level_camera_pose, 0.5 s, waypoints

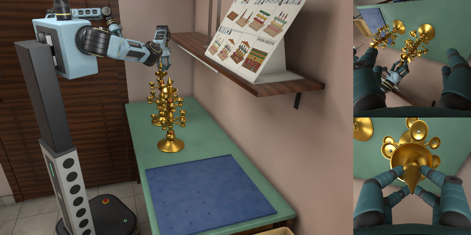R -84 424 1496, 0 100 0, -51 0 86, 23, tips 19 -20 130, 19 20 131, -19 6 126, -19 -6 126. L -349 297 1598, 41 81 -43, -8 50 86, 112, tips 19 66 131, 19 -66 131, -19 -66 131, -19 66 131. Base. Camera 782, 0 45 89, 100 1 0
R479606624500600500449500586023t500500500i500500500m500500500r500500500 L413574650541581457492550586112t500500500i500500500m500500500r500500500 B500500500

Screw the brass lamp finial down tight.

R479606619500600500564500577009t500514495i500479492m500495498r500505498
